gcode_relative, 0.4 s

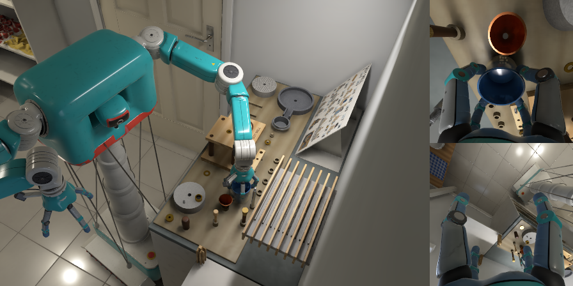R 328 -360 372, 0 0 -100, 0 100 0, 126, tips 0 -73 123, 72 0 123, 0 72 123, -72 0 123. L 544 168 84, 1 0 -100, -77 -64 -1, 69, tips 0 41 123, 42 0 123, 0 -41 123, -41 0 123. Base. Camera 952 -543 1279, -39 52 -76, 79 61 1

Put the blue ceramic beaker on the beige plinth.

T2 G91 G1 X-6.2 Y9.6 Z79.2 A0.0 B0.0 C0.0 S54.6
